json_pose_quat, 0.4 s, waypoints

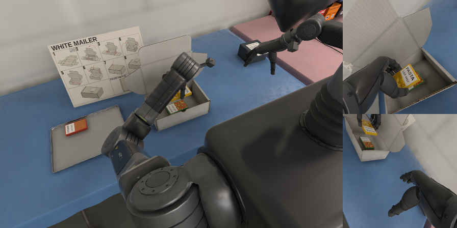R 422 -361 930, 0 1 -100, 86 50 0, 96, tips 15 -10 124, 21 105 125, 4 104 126, -12 105 121, -28 103 103. L 489 -7 899, 0 0 -100, -100 4 0, 54, tips 16 -8 125, 21 -77 125, 4 -77 125, -13 -77 122, -27 -73 109. Base. Camera -39 228 1454, 59 -22 -77, -41 -91 -6
{"right": {"position": [0.422, -0.361, 0.930], "rotation": [0.002, -0.498, -0.867, -0.002], "gripper": 0.096, "thumb": [0.015, -0.010, 0.124], "index": [0.021, 0.105, 0.125], "middle": [0.004, 0.104, 0.126], "ring": [-0.012, 0.105, 0.121], "little": [-0.028, 0.103, 0.103]}, "left": {"position": [0.489, -0.007, 0.899], "rotation": [0.002, -0.692, 0.722, 0.000], "gripper": 0.054, "thumb": [0.016, -0.008, 0.125], "index": [0.021, -0.077, 0.125], "middle": [0.004, -0.077, 0.125], "ring": [-0.013, -0.077, 0.122], "little": [-0.027, -0.073, 0.109]}, "base": [0.000, 0.000, 0.000]}

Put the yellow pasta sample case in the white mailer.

{"right": {"position": [0.422, -0.360, 0.931], "index": [0.021, 0.105, 0.124], "ring": [-0.012, 0.105, 0.122], "little": [-0.028, 0.104, 0.102]}, "left": {"position": [0.489, -0.003, 0.869], "rotation": [0.000, -0.693, 0.721, -0.001], "gripper": 0.039, "thumb": [0.016, -0.045, 0.117], "index": [0.020, -0.057, 0.121], "middle": [0.004, -0.067, 0.123], "ring": [-0.012, -0.073, 0.121]}}
